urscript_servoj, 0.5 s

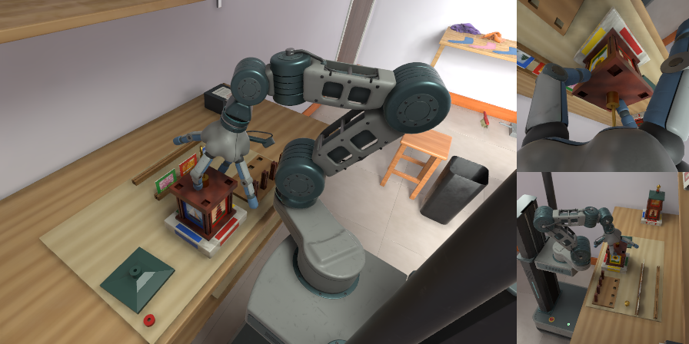R joints 28 -51 -43 144 -12 61 -59, 385 40 176, 23 20 -95, -6 98 19, 67, tips 0 -40 157, 126 0 136, 0 46 158, -124 0 137. Torso joints 576. Base. Camera 31 381 655, 40 -61 -68, -80 -60 8
servoj([0.4893, -0.8823, -0.7537, 2.5135, -0.2050, 1.0733, -1.0221])
rq_move(148)
set_thumb([0.000, -0.040, 0.157])
set_index([0.126, 0.000, 0.136])
set_middle([0.000, 0.046, 0.158])
set_ring([-0.124, 0.000, 0.137])
set_torso([0.576])
set_base([0.000, 0.000, 0.0000])

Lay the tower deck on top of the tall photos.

servoj([0.4784, -0.8850, -0.7764, 2.5578, -0.1832, 1.0389, -1.0325])
rq_move(172)
set_thumb([0.000, -0.035, 0.155])
set_middle([0.000, 0.036, 0.156])
set_ring([-0.126, 0.000, 0.136])
set_base([0.000, 0.000, 0.0002])
